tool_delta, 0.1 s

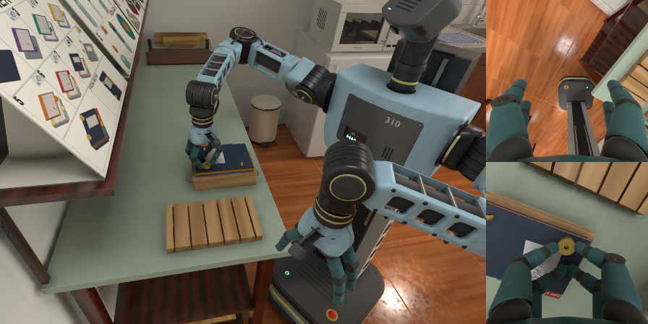R -90 561 704, -1 100 0, -84 0 -55, 19, tips 18 -18 130, 19 17 131, -19 6 127, -19 -6 127. L 156 467 299, 0 100 0, -67 0 74, 112, tips 19 66 131, 19 -66 131, -19 -66 131, -19 66 131. Base. Camera 1449, 4 62 78, 100 -6 0

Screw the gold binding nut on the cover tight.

R502491500500500553485t500512496i500483493m500493498r500507498 L500500500500500500500 B500500500
